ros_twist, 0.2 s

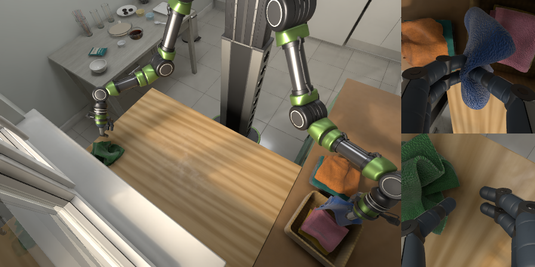R 637 -436 876, 15 -8 -99, -87 -49 -9, 30, tips 0 -24 146, 12 23 147, -12 23 147. L 398 715 1020, -27 4 -96, 95 -13 -28, 2, tips 0 9 142, 12 -9 145, -12 -11 145. Base. Camera 820 407 1833, -40 -35 -85, -57 82 -7

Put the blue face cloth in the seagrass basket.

right_twist: {linear: {x: 0.000, y: 0.000, z: 0.000}, angular: {x: 0.00, y: 0.00, z: 0.00}}
right_gripper: {position: 0.030}
right_thumb: {thumb_x: 0.000, thumb_y: 0.000, thumb_z: 0.000}
right_index: {index_x: 0.000, index_y: 0.000, index_z: 0.000}
right_middle: {middle_x: 0.000, middle_y: 0.000, middle_z: 0.000}
left_twist: {linear: {x: -0.031, y: 0.001, z: -0.041}, angular: {x: 0.00, y: 0.09, z: -0.01}}
left_gripper: {position: 0.000}
left_thumb: {thumb_x: 0.000, thumb_y: 0.000, thumb_z: 0.000}
left_index: {index_x: 0.000, index_y: 0.000, index_z: 0.000}
left_middle: {middle_x: 0.000, middle_y: 0.000, middle_z: 0.000}
cmd_vel: {linear: {x: 0.000, y: 0.000}, angular: {z: 0.00}}
